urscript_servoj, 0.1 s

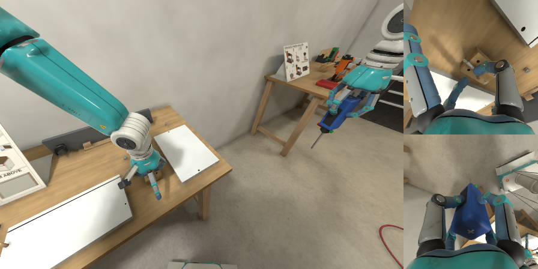R joints 53 54 -54 67 75 -82 -90, 536 -417 257, 1 0 -100, -33 94 0, 34, tips 0 -23 121, 23 0 121, 0 25 122, -24 0 122. L joints 75 23 -128 80 -110 36 -150, 418 189 63, 12 7 -99, -49 87 0, 16, tips 0 15 112, 96 0 109, 0 -14 111, -93 0 111. Torso joints 680. Base. Head 2 42. Camera 160 3 481, 74 3 -67, 3 -100 0
servoj([0.9169, 0.9499, -0.9361, 1.1713, 1.3126, -1.4285, -1.5712]) # right
rq_move(185) # right
set_thumb([0.000, -0.023, 0.121]) # right
set_index([0.023, 0.000, 0.121]) # right
set_middle([0.000, 0.025, 0.122]) # right
set_ring([-0.024, 0.000, 0.122]) # right
servoj([1.3057, 0.4043, -2.2335, 1.3898, -1.9237, 0.6267, -2.6105]) # left
rq_move(223) # left
set_thumb([0.000, 0.015, 0.112]) # left
set_index([0.096, 0.000, 0.109]) # left
set_middle([0.000, -0.014, 0.111]) # left
set_ring([-0.093, 0.000, 0.111]) # left
set_torso([0.680])
set_base([0.000, 0.000, 0.0000])
set_head([0.0342, 0.7332])

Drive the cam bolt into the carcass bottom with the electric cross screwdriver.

servoj([0.9175, 0.9518, -0.9353, 1.1749, 1.3130, -1.4303, -1.5692]) # right
rq_move(215) # right
set_thumb([0.000, 0.015, 0.092]) # right
set_index([-0.024, -0.001, 0.069]) # right
set_middle([0.001, -0.024, 0.076]) # right
set_ring([0.024, -0.001, 0.075]) # right
servoj([1.3544, 0.4388, -2.2275, 1.4656, -1.9232, 0.6477, -2.5904]) # left
rq_move(222) # left
set_thumb([0.000, 0.015, 0.111]) # left
set_middle([0.000, -0.015, 0.111]) # left
set_ring([-0.096, 0.000, 0.108]) # left
set_base([0.000, 0.000, 0.0004])
